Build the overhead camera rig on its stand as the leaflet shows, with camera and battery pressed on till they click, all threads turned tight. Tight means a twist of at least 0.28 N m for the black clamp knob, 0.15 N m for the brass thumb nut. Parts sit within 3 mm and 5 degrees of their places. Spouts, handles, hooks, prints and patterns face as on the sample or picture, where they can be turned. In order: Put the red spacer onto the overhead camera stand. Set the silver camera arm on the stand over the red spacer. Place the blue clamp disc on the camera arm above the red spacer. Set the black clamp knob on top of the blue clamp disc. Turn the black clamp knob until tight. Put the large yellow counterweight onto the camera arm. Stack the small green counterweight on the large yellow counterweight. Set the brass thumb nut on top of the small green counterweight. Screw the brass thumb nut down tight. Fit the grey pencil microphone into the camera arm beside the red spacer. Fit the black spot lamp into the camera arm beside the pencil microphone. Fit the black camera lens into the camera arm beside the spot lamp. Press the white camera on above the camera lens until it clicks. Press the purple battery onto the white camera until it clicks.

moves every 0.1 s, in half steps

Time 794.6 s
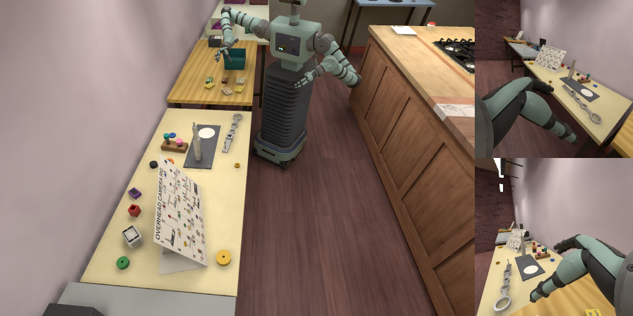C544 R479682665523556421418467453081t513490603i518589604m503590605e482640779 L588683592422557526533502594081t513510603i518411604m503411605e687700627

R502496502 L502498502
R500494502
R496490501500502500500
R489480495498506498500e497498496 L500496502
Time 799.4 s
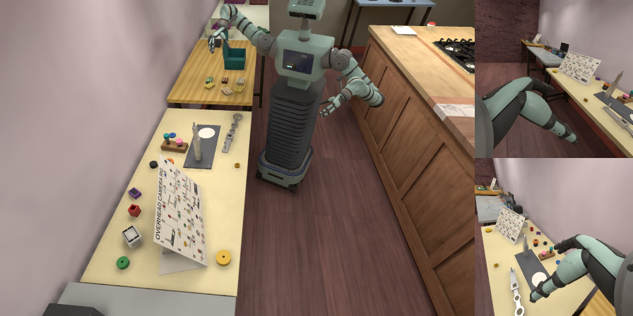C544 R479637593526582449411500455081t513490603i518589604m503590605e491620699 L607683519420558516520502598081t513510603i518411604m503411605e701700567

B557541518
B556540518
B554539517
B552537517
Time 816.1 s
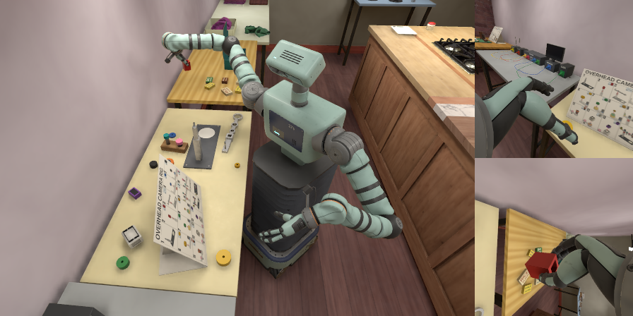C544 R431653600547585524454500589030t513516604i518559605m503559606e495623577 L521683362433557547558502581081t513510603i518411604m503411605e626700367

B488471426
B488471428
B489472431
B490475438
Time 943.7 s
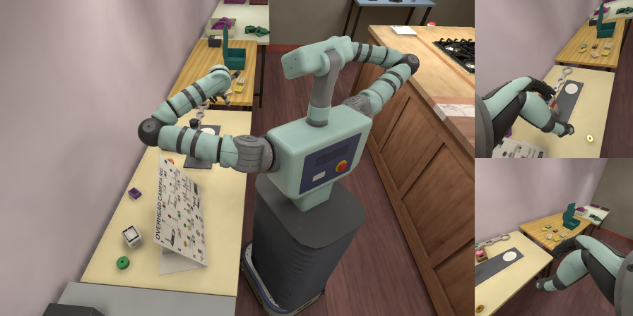C544 R565637527444582487477500597055t513506604i517573606m504573606e667614493 L482646479533591525577489438065t513499604i518422605m503421605e434627408

L434472414492472501500e496454390
L434478412492472499500e505464384
L434484412490472499500
L432488412490472501500
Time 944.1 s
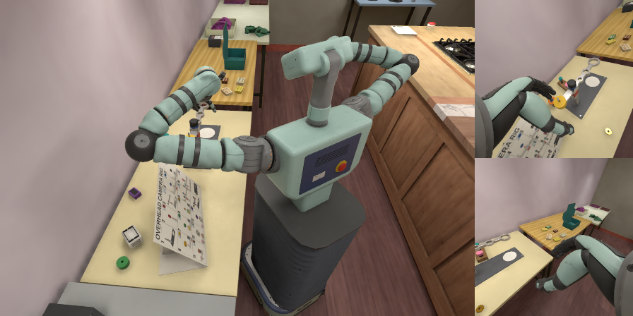C544 R565637527444582487477500597055t513506604i517573606m504573606e667614493 L467642461528592526589486456065t513499604i518422605m503421605e435618382

L432494410490472501500
L434496410490472501500
L434496412492472501500
L434496414492474501500e590458405
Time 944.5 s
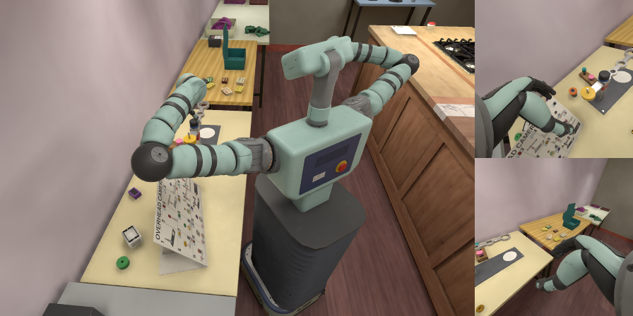C544 R565637526444582487477500597055t513506604i517573606m504573606e667614493 L452642441522594526596484477065t513499604i518422605m503421605e451605353

L434496414492474501500e579476427
L432498414492472501500e571486442
L432500412490472501500e562490453
L432504412490472501500e546504464
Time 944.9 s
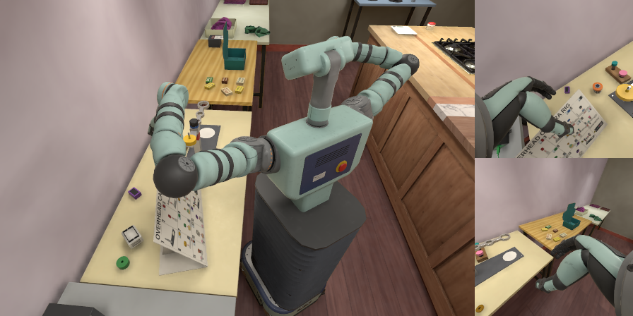C544 R565637527444582487477500597055t513506604i517573606m504573606e667614493 L437642422517595525598483498065t513499604i518422605m503421605e468601339

L434512416490470501500e531512472
L437526418490468501500e525510478
L439542423490468501500e521502487
L444556429490470501500e513498494
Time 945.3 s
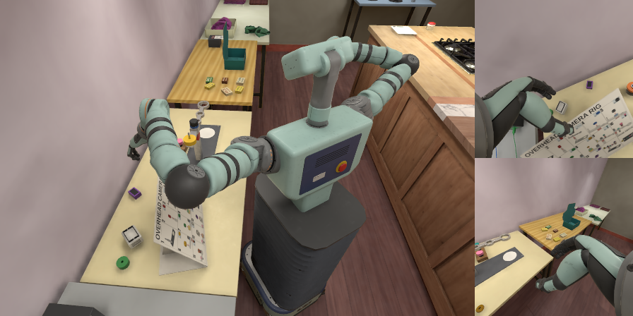C544 R565637526444582487477500597055t513506604i517573606m504573606e667614493 L423650405512597522596483522065t513499604i518422605m503421605e474603334

L451570438490470501500e502496502
L456580445490470501500e489496508
L459586449490472501500e479498513
L461588453490472501500
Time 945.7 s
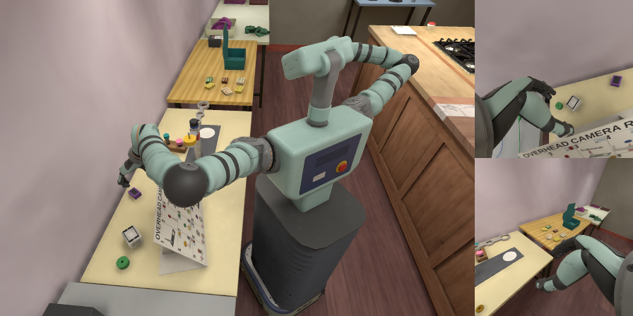C544 R565637526444582487477500597055t513506604i517573606m504573606e667614493 L413668392508598518589485543065t513499604i518422605m503421605e473603334

L463588452490472501500
L463588452490472503500
L464590454492472503500
L464590454492474501500
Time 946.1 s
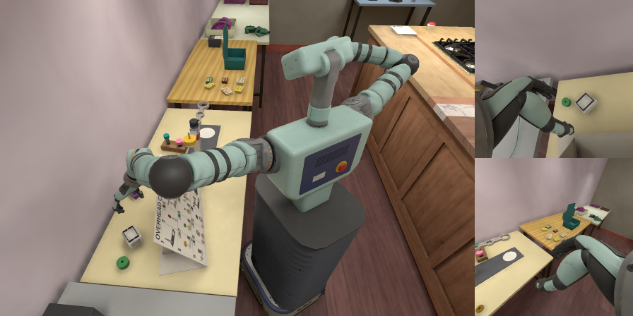C544 R565637526444582487477500597055t513506604i517573606m504573606e667614493 L405688382504599514578488562065t513499604i518422605m503421605e465603340

L462590455490474501500
L462590455490472501500
L464588454492472501500
L464590454492472501500
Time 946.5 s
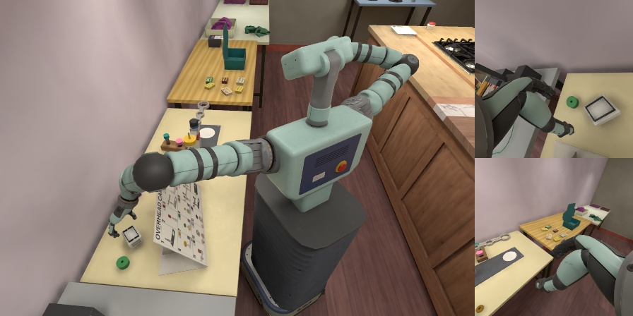C544 R565637526444582487477500597055t513506604i517573606m504573606e667614493 L396708371502600508563492577065t513499604i518422605m503421605e452609349

L464590454492472501500
L464590454490474501500
L464588456490474503500
L466584460492474503500
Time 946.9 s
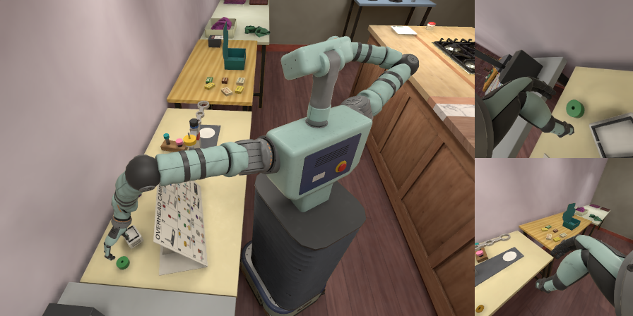C544 R565637526444582487477500597055t513506604i517573606m504573606e667614493 L388728360500600503546498589065t513499604i518422605m503421605e440622360

L476564469494480501500
L485542480496488501500
L493522493498494502500
hold
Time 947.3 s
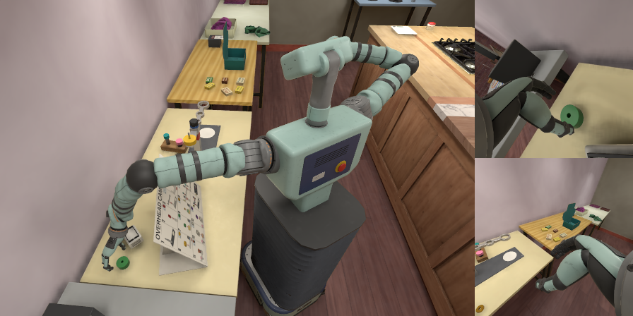C544 R565637526444582487477500597055t513506604i517573606m504573606e667614493 L384736356500600500538500593065t513499604i518422605m503421605e436632366

hold
hold
L502498500
hold
L504504499e495504511
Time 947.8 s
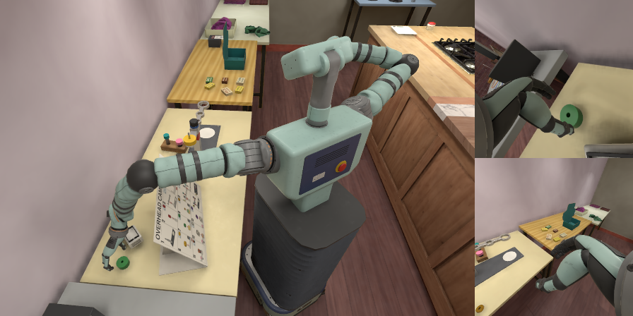C544 R565637526444582487477500597055t513506604i517573606m504573606e667614493 L385736356500600500538500592065t513499604i518422605m503421605e436632367

L506516499
L506524499
L506526499
L504524499t500499500
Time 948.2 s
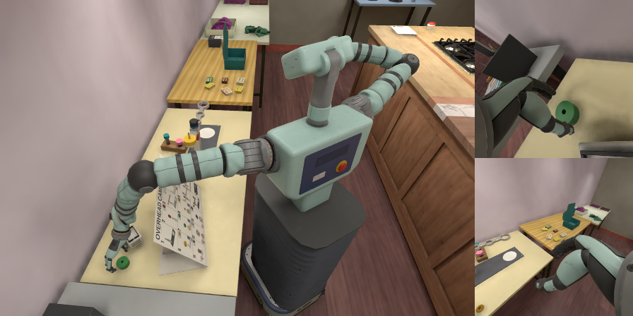C544 R565637526444582487477500597055t513506604i517573606m504573606e667614493 L385741357500600500538500592065t513499604i518422605m503421605e435636369

L502522500t500494501i500503501m500502500
L502520500t500497500i500502500
L502516500t500495500i500504500m500505500
L502510500m500505500
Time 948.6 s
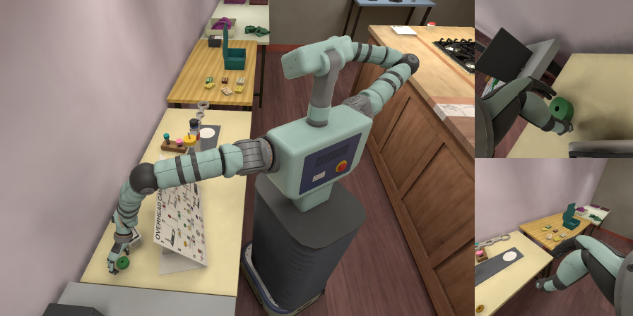C544 R565637526444582487477500597055t513506604i517573606m504573606e667614493 L385747357500600500538500592058t513495605i517425606m503424605e434641371

Li500503500
L502498500t500497500m500501500
Lt500491500i500505500m500502500
Lt500496500i500503500m500505500
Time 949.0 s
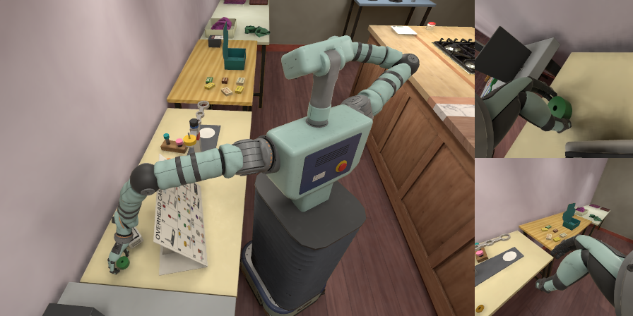C544 R565637526444582487477500597055t513506604i517573606m504573606e667614493 L385747357500600500538500592048t513489605i517429606m503428605e434641372

Lt500496500i500504500
Lt500501500i500504500m500505500
Li500504500m500505500
Li500505500m500505500
Li500505500m500501500
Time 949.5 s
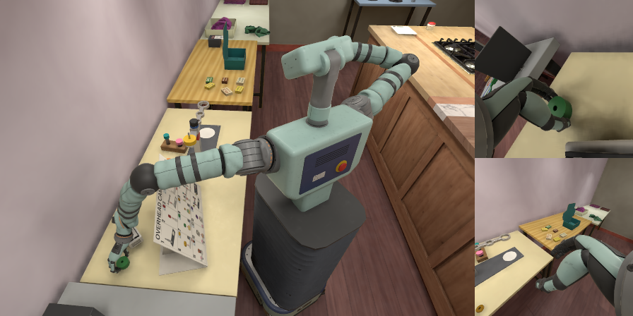C544 R565637526444582487477500597055t513506604i517573606m504573606e667614493 L385747357500600500538500592043t513489605i517434606m503434606e434641372

Li500506500
Lt500498500i500502500m500502500
Lt500491499i500505499m500504499
Lt501485498i500508498m500506499
Lt501483498i500509498
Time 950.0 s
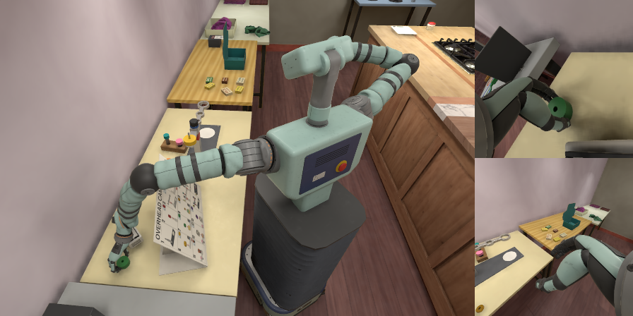C544 R565637526444582487477500597055t513506604i517573606m504573606e667614493 L385747357500600500538500592039t513489605i518437605m503436605e434641372

Lt500490499i500505499m500503499
hold
hold
Li500506499m500504499
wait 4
L504496499
hold
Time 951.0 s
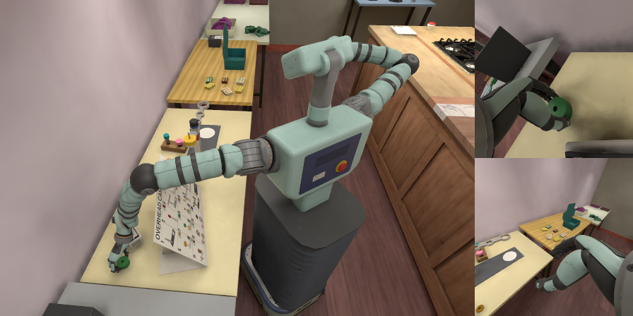C544 R565637526444582487477500597055t513506604i517573606m504573606e667614493 L385747357500600500538500592039t513488605i518437605m503436605e434641372

hold
hold
L502480500
L502462502
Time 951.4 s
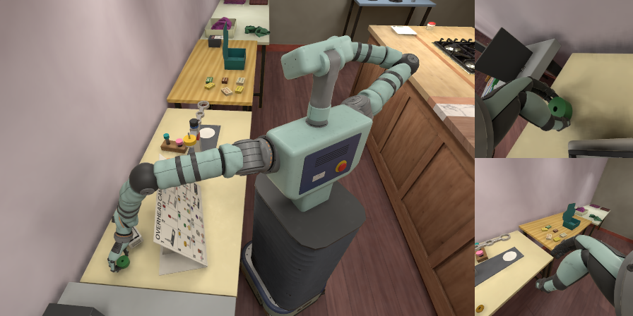C544 R565637526444582487477500597055t513506604i517573606m504573606e667614493 L386745357500600500538500592039t513488605i518437605m503436605e434640371

L505438507500504500500
L512418517500510500500i499506499m501504499
L518406530500518500500t501489498i499507499
L524402543500524500500t501487498i499508499m501505499
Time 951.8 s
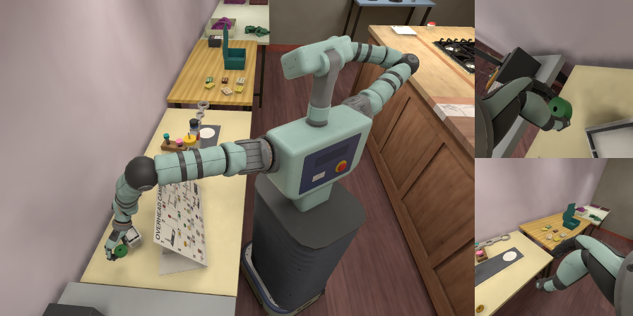C544 R565637526444582487477500597055t513506604i517573606m504573606e667614493 L388728362500600500547500588039t513488604i518437605m504436605e438626364

L526404547500528500500t501486498
L526404547500528498500i500509498m500506499
L525404549500528498500
L525404549500528500500e543466456
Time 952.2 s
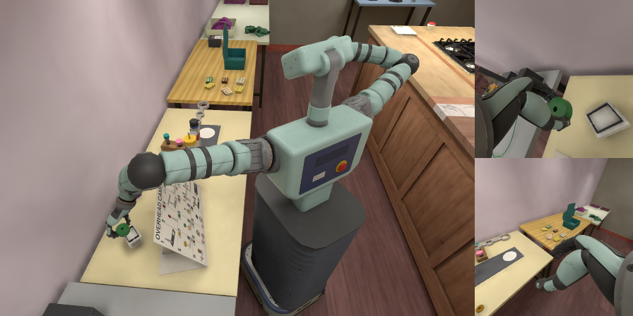C544 R565637526444582487477500597055t513506604i517573606m504573606e667614493 L393708373500600500565501576038t513488604i518437605m503436605e446614354

L526404547500528500500
L526406547502528498500
L527404551502528498500
L527406553500528498500
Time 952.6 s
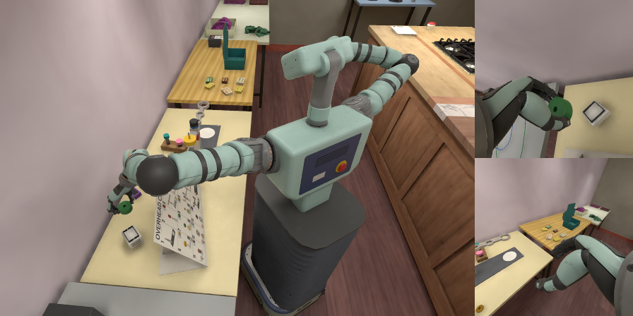C544 R565637526444582487477500597055t513506604i517573606m504573606e667614493 L399688384500600500580500560038t514488605i518437605m503436606e455608346

L530414559500528500500
L535422566500530500500e513500488
L538436576500532498500
L541450585500532498500
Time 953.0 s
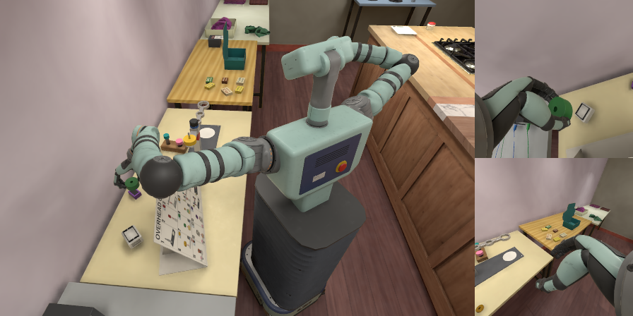C544 R565637526444582487477500597055t513506604i517573606m504573606e667614494 L406673399500600499591500541038t514488605i518437605m503436606e458607344

L546464591502530500500
L548478592502530500500
L549490594500530498500
L547496595500528498500
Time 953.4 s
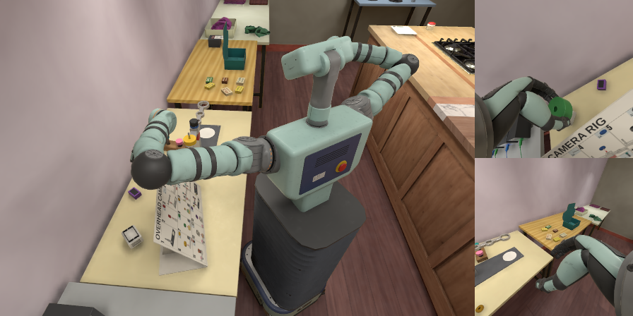C544 R565637526444582487477500597055t513506604i517573606m504573606e667614493 L416670420500600499598500519038t514488605i518437605m503436606e451609351

L547496595502526500500
L549496594502528500500
L548496592502528500500
L548496592502528500500
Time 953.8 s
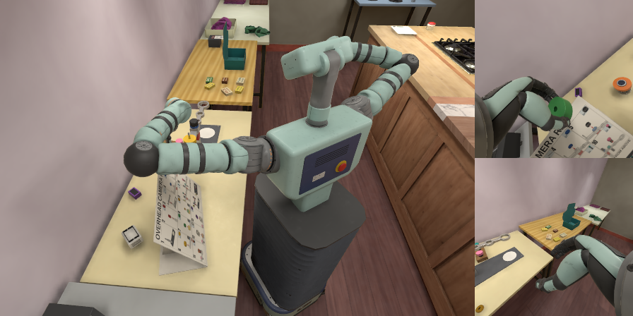C544 R565637526444582487477500597055t513506604i517573606m504573606e667614493 L426670442500600500600500498038t514488605i518437605m503436606e440615365

L548496592500528500500
L548496592500528498500e473520588
L549494594502526498500
L548494592502526500500
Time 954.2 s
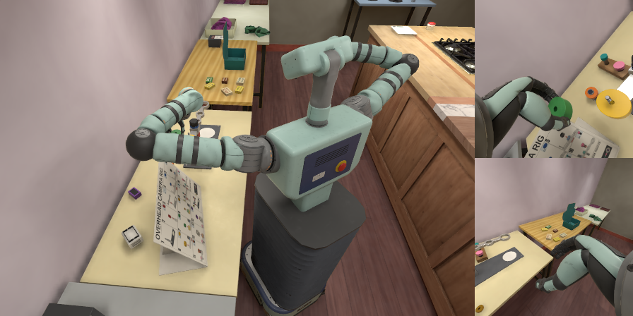C544 R565637527444582487477500597055t513506604i517573606m504573606e667614493 L436670463501600499597499478038t514488605i518437605m503436606e434620385

L548496590502528500500
L543498583502526500500
L529510553502516500500
L513520522502508500500
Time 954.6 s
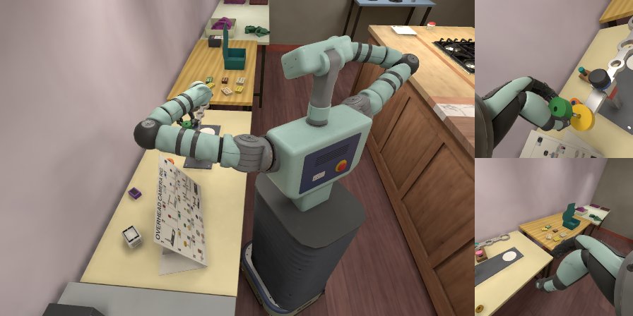C544 R565637527444582487477500597055t513506604i517573606m504573606e667614493 L444672478501600499593499463038t514488605i518437605m503436606e433624401

L503516504
hold
hold
hold
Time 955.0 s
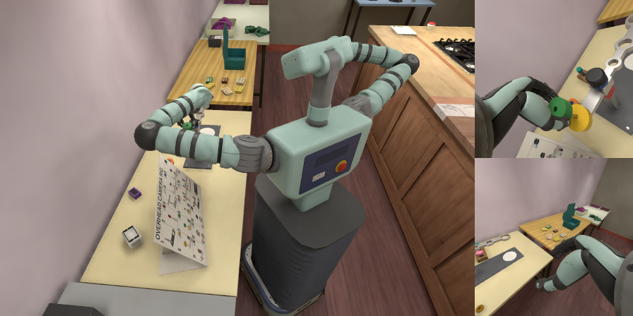C544 R565637526444582487477500597055t513506604i517573606m504573606e667614493 L444673479501600500592499462038t514488605i518437605m503436606e433626402

hold
hold
hold
hold
hold
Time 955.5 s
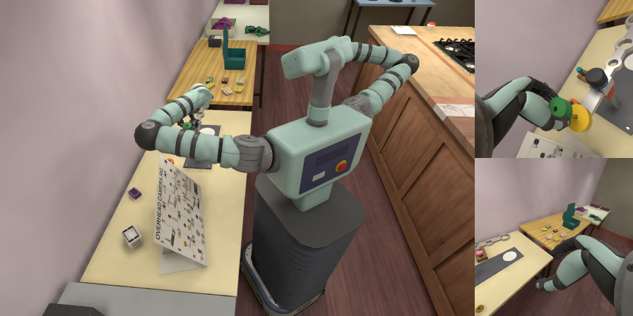C544 R565637527444582487477500597055t513506604i517573606m504573606e667614493 L444673479501600500592499462038t514488605i518437605m503436606e433626402

L502510498494500503500
L502522498489500506500
L502522500491500505500
L500516500
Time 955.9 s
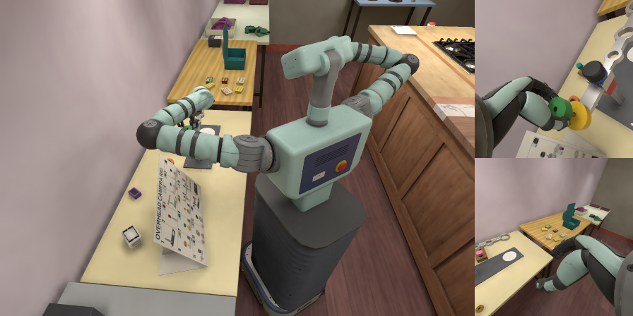C544 R565637527444582487477500597055t513506604i517573606m504573606e667614493 L444678479498600494593500462038t514488605i518437605m503436606e433627405

L502514498
L501510496
L501504496
hold
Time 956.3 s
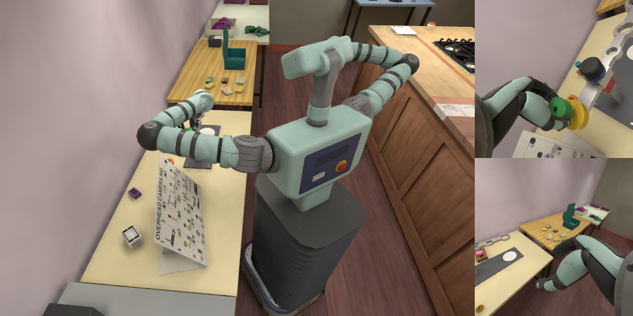C544 R565637526444582487477500597055t513506604i517573606m504573606e667614493 L444681478498600494592499462038t514488605i518438605m503436606e433629405

hold
hold
L500508498
L500520498
L502522498
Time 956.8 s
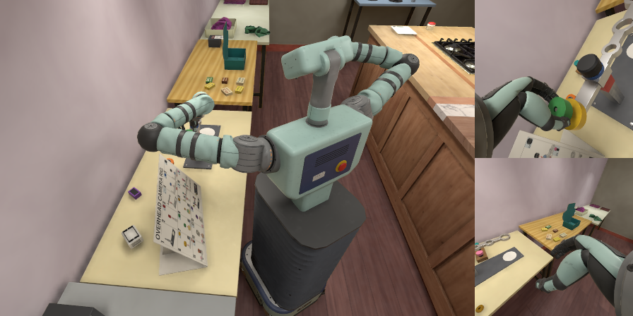C544 R565637527444582487477500597055t513506604i517573606m504573606e667614493 L444684478498600494593499462038t514488605i518438605m503436606e433630405

L502518498498500500500
L502510498t499486498i499508499
L502506498
hold
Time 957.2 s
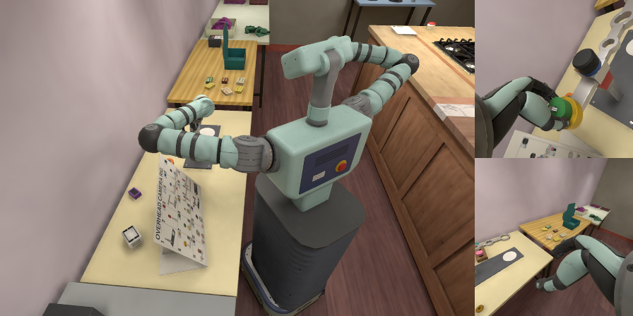C544 R565637527444582487477500597055t513506604i517573606m504573606e667614493 L444687478498600493592499462038t513488604i518437605m503436606e433632406

hold
hold
L500498498t500489499i499506499m501504499
Lt500496500i500502500m500501500
Lt500501500i500499500m500499500
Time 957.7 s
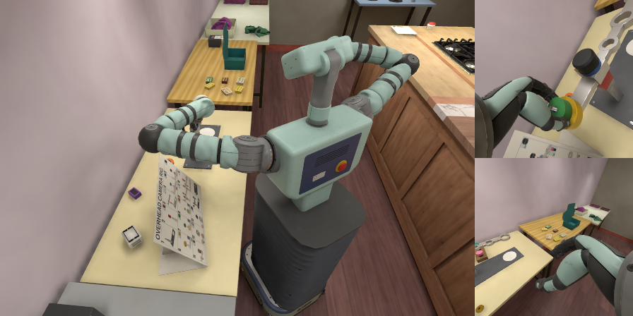C544 R565637527444582487477500597055t513506604i517573606m504573606e667614493 L444687478498600493592499462040t513489605i518437605m503435606e433632406

L502498498t500501500i500499500m500498500
Lt500502500i500498500m500498500
Lt500502500i500498500m500498500
Lt500505500i500493500m500494500
Lt500507500i500490500m500491500
Lt500505500
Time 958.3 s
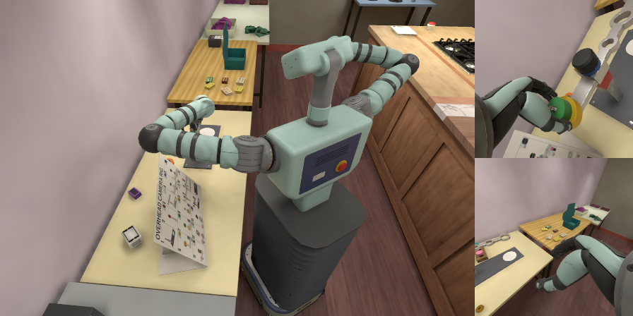C544 R565637527444582487477500597055t513506604i517573606m504573606e667614493 L444687478498600493592499462055t513495605i518428606m503427606e433632406

hold
hold
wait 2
L500484498
L500468498
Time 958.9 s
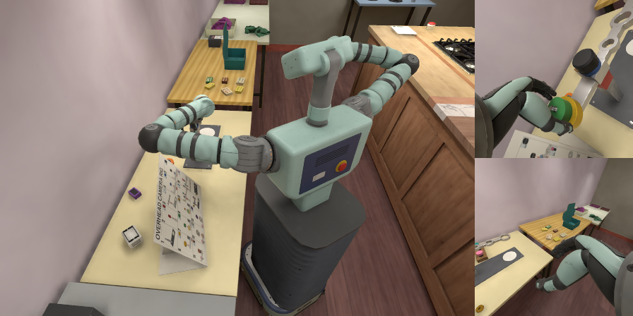C544 R565637527444582487477500597055t513506604i517573606m504573606e667614493 L444686478498600493592499462059t513497605i518425605m503425606e433632406

L502454498
L502446498
L500454498
L502468498
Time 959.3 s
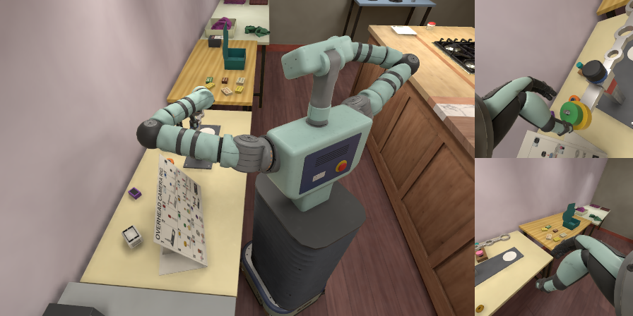C544 R565637526444582487477500597055t513506604i517573606m504573606e667614493 L444677478498600493592499462059t513497605i518425605m503425606e433627405

L502482498
hold
hold
hold
B500499502
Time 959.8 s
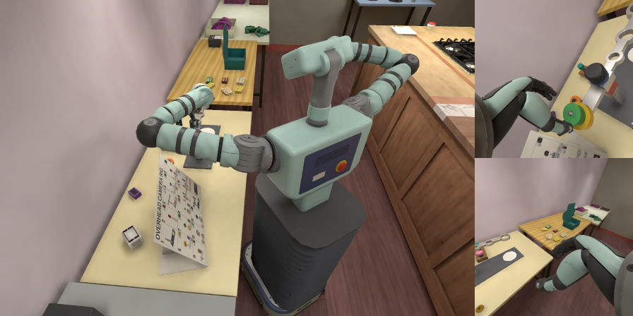C544 R565637527444582487477500597055t513506604i517573606m504573606e667614493 L444675478498600493592499462059t513497605i518425605m503425606e433626405

B501496507
B503492514
B505488522
B507483529
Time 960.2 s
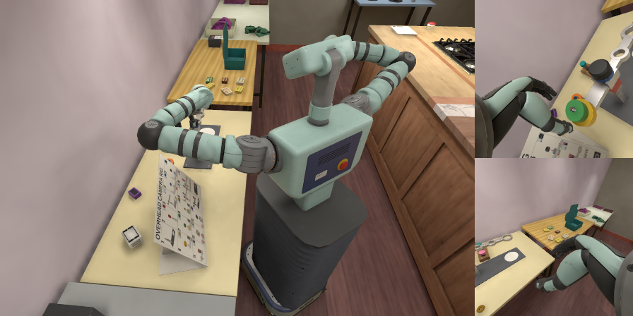C544 R562637528445582485473500596055t513506604i517573606m504573606e666614500 L443675475498600493594499466059t513497605i518425605m503425606e436626402

B508479536
B510475543
B512472550
L502496500 B513469556
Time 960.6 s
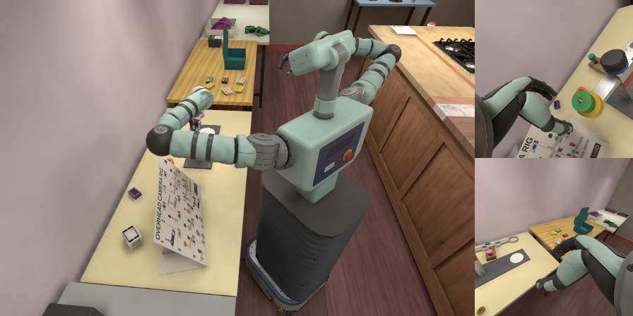C544 R554637536447582478461500592055t513506604i517573606m504573606e660614521 L443675468499600492598499478059t513497605i518425605m503425606e445626395

B514466561
B516464565
B517461569
B518459573
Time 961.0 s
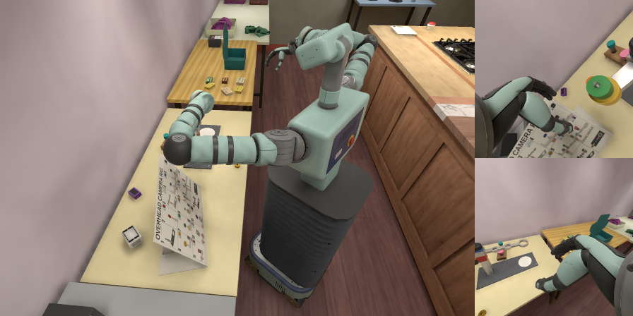C544 R539637546453582467443500582055t513506604i517573606m504573606e646614552 L443675457501600492600499498059t513497605i518425605m503425606e460626385

B519457577
B519456579
B520455581
B521455582
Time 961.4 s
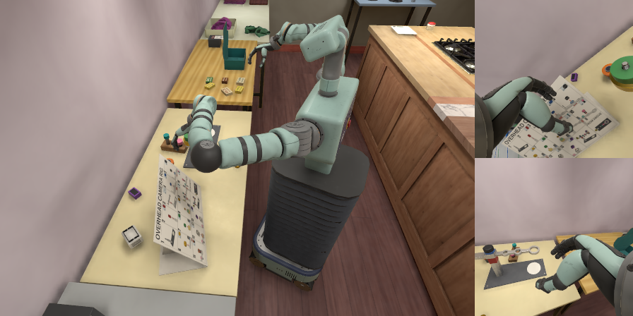C544 R519637553462582457425500566055t513506604i517573606m504573606e621614585 L448675444502600493597499522059t513497605i518425605m503425606e481626378

B521455582
B520455582
B519455580
B519456578
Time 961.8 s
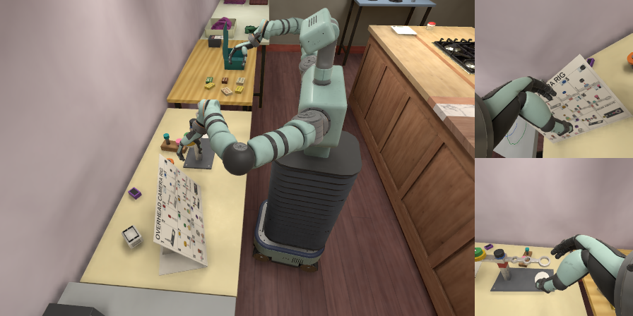C544 R497637555474582449411500545055t513506604i517573606m504573606e588614611 L455675431504600494589499546059t513497605i518425605m503425606e504626376

B519458576
B518460573
B517461569
B516464564
